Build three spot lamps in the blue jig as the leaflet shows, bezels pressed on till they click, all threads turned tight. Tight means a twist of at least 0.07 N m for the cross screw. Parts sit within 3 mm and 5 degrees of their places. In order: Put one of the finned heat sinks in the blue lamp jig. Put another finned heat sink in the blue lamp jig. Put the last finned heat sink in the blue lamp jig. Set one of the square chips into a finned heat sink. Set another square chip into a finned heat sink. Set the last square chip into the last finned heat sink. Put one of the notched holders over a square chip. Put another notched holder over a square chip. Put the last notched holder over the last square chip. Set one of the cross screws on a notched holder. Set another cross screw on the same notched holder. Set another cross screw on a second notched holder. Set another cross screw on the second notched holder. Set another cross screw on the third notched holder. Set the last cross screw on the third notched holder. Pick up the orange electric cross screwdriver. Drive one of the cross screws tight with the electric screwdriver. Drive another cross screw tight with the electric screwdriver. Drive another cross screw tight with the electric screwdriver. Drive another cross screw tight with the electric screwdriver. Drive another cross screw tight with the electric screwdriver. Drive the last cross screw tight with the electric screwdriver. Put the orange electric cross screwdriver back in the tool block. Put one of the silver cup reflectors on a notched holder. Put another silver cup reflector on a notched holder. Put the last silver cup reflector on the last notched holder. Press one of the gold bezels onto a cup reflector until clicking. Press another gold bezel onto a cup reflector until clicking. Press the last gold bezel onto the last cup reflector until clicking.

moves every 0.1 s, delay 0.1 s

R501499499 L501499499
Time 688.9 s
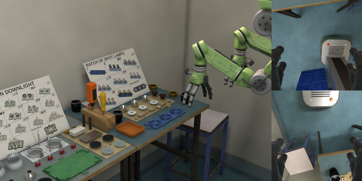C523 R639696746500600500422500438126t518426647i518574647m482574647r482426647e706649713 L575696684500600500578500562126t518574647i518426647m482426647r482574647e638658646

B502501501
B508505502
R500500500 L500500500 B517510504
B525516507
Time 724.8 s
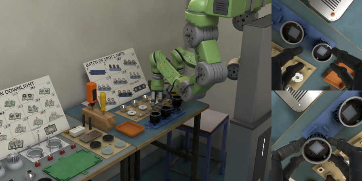C523 R558725752500600501400500491040t519472646i518528646m482528646r482472646e628670720 L528719719500600500486500401056t518536646i518464646m482465646r482536647e563669652

hold
hold
hold
R501503500e501499500
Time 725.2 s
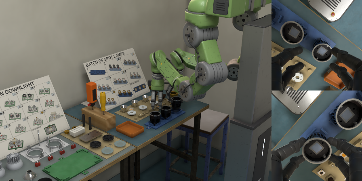C523 R557726751500600500400500494040t519472646i518528646m482528646r482472646e628670720 L528719719500600500486500401056t518536646i518464646m482465646r482536647e563669652

R501507500499499500500e500500500
R501510499e500501500
R500511499
R500509500
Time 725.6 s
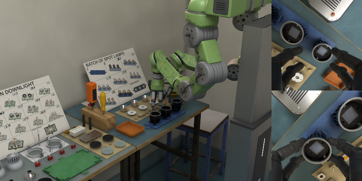C523 R558730751501600499400501493040t519472646i518528646m482528646r482472646e628671720 L528719719500600500486500401056t518536646i518464646m482465646r482536647e563669652

R501506500
hold
R501500499
hold
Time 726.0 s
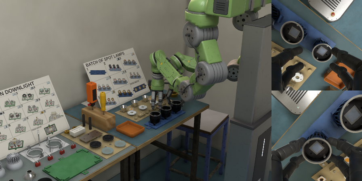C523 R557732751500600499400500493040t519472646i518528646m482528646r482472646e628671720 L528719719500600500486500401056t518536646i518464646m482465646r482536647e563669652

hold
Rt499506499i500490498m500491498r500509498 L497501503500505499500t500495500i500505500m500505500r500494500
Rt500499500i500499500m500499500r500501500 L493502507500512498500t500489500i500511500m500511500r500489500
Ri500501500m500501500r500499500 L487505514499523497500t500488500i500512500m500512500r500488500
Rt500499500i500502500m500501500r500499500 L481508520498532496500t500489500i500512500m500512500r500488500
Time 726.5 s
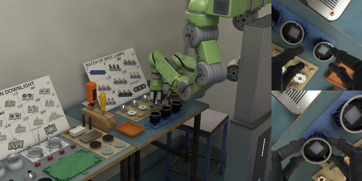C523 R557732751500600499400500493042t519471646i518529646m482529646r482471646e628671720 L527719721502600499477500403048t518531646i518468646m482468646r482532647e561670654

R501496500t500498500i500502500m500502500r500498500 L477509525498538495500t500490500i500511500m500511500r500489500
R500490500t500497500i500502500m500502500r500498500 L476509527497541495500t500491497i500513496m500513496r500486496
R500482501t500494500i500505500m500506500r500495500 L476509527496542496500t500499500i500501500m500501500r500499500
R501476503500499500500t499494500i500505500m500505500 L476509526495542497500t500499500i500503500m500502500r500497500
